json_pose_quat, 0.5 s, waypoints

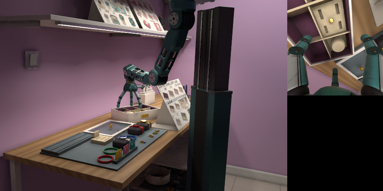R 189 -446 105, 3 7 -100, 44 89 8, 145, tips 0 -77 155, 71 41 153, -72 41 153. Base. Camera 783 1263 489, -37 -91 -17, -93 37 2
{"arm": {"position": [0.189, -0.446, 0.105], "rotation": [0.009, 0.227, 0.973, 0.039], "gripper": 0.145, "thumb": [0.000, -0.077, 0.155], "index": [0.071, 0.041, 0.153], "middle": [-0.072, 0.041, 0.153]}, "base": [0.000, 0.000, 0.000]}

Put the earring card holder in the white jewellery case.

{"arm": {"position": [0.195, -0.438, 0.122], "rotation": [0.009, 0.225, 0.973, 0.039], "gripper": 0.126, "thumb": [0.000, -0.069, 0.153], "index": [0.062, 0.036, 0.152], "middle": [-0.062, 0.036, 0.152]}}
